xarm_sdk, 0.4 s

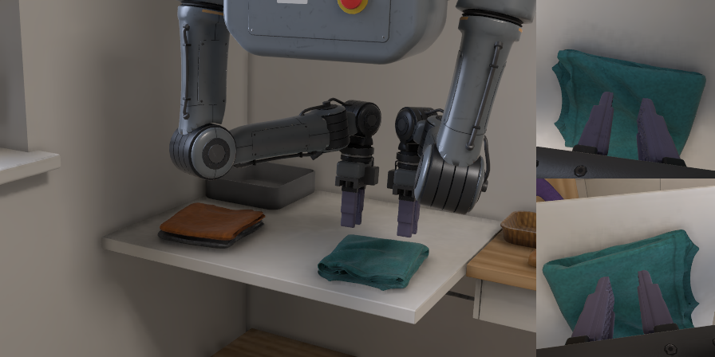R 294 -51 89, -11 0 -99, -99 -1 11, 28. L 293 67 91, -11 0 -99, 99 0 -11, 28. Base. Camera -1229 -469 603, 87 42 -26, 43 -90 1
right.set_servo_cartesian([294.2, -50.9, 89.3, 173.8, 0.3, -89.7])
right.set_gripper_position(254)
left.set_servo_cartesian([293.3, 67.0, 91.3, -173.6, 0.1, 90.0])
left.set_gripper_position(255)
base.move(0.0, 0.0, 0.0)

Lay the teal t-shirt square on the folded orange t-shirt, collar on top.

right.set_servo_cartesian([325.0, -50.8, 87.1, 170.6, 0.0, -89.7])
left.set_servo_cartesian([322.6, 66.4, 89.2, -170.4, -0.1, 90.0])
base.move(0.0, -0.1, 0.0)
